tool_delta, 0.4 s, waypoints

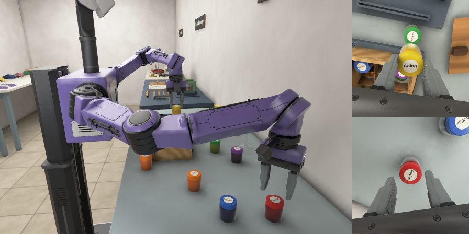R 252 352 502, 0 100 0, -77 0 63, 51. L -1 290 1116, 0 100 1, 100 0 10, 42. Base. Camera 434, 0 30 95, 100 1 0

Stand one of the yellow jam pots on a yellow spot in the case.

R500500500 L421436504500500500498 B500500500
